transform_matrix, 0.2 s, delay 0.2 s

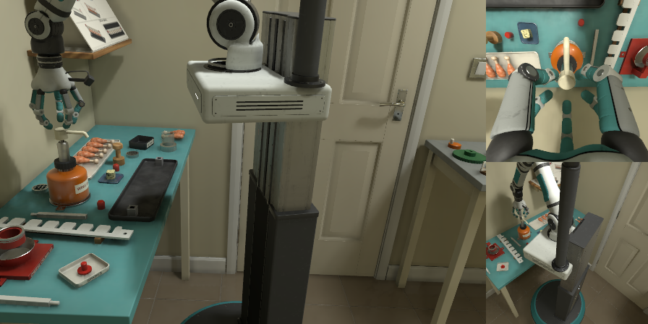R 517 -154 245, 0 0 -100, 93 38 0, 54, tips 0 -35 147, 33 -11 147, 20 28 146, -21 28 147, -33 -11 147. Base. Camera 272 965 591, -23 -89 -40, -97 23 5
matrix: -0.376 0.927 0.001 0.517 0.927 0.376 -0.001 -0.154 -0.001 0.001 -1.000 0.245; gripper: 0.054; thumb: 0.000 -0.035 0.147; index: 0.033 -0.011 0.147; middle: 0.020 0.028 0.146; ring: -0.021 0.028 0.147; little: -0.033 -0.011 0.147
base: 0.000 0.000 0.000

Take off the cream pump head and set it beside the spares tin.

matrix: -0.384 0.923 0.001 0.515 0.923 0.384 -0.002 -0.154 -0.002 0.000 -1.000 0.212; thumb: 0.000 -0.036 0.147; index: 0.034 -0.011 0.147; middle: 0.020 0.029 0.147; ring: -0.021 0.029 0.147; little: -0.033 -0.011 0.146
